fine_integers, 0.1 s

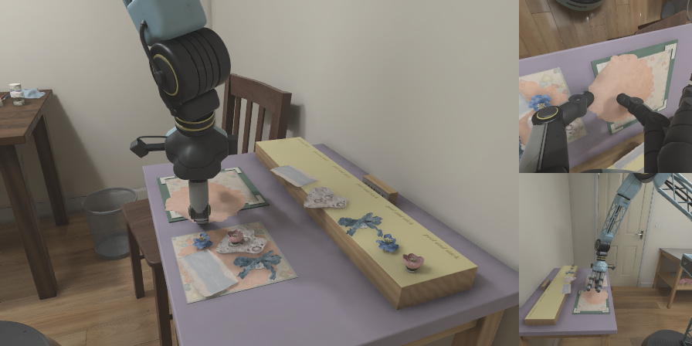R 667 -21 35, -1 34 -94, 0 94 34, 39, tips 0 -32 176, 30 125 157, 0 30 178, -30 123 158. Base. Camera 708 -638 373, 10 90 -42, 99 -10 1
66701,-2065,3478,56,-30872,-5469,3930,0,-3240,17588,3034,12492,15672,0,3020,17842,-3034,12336,15827,0,0,0

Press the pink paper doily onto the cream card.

66703,-1745,3563,56,-30873,-5469,3905,0,-3254,17582,3034,12513,15640,0,3031,17836,-3034,12455,15692,1,0,1
